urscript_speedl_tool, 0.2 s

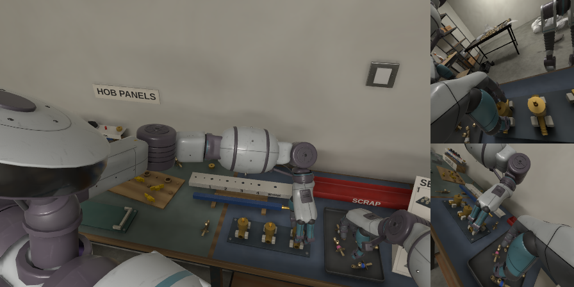R 371 857 655, -8 99 9, -19 -11 98, 28, tips 21 24 153, 22 91 155, 9 54 93. L 238 898 740, -2 100 3, -16 -3 99, 36, tips 22 -31 153, 34 -86 155, 8 -87 154. Base. Camera 954, -2 59 81, 100 3 0

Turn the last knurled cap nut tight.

speedl(in_tool([0.000, 0.000, 0.000, 0.00, 0.00, 0.00]), a=5) # right
rq_move(196) # right
set_thumb([0.000, 0.000, 0.000]) # right
set_index([0.000, 0.000, 0.000]) # right
set_middle([0.000, 0.000, 0.000]) # right
speedl(in_tool([0.006, -0.005, -0.001, 0.01, 0.00, -1.75]), a=5) # left
rq_move(167) # left
set_thumb([0.000, 0.000, 0.000]) # left
set_index([0.000, 0.000, 0.000]) # left
set_middle([0.005, 0.006, 0.000]) # left
set_base([0.000, 0.000, 0.00])
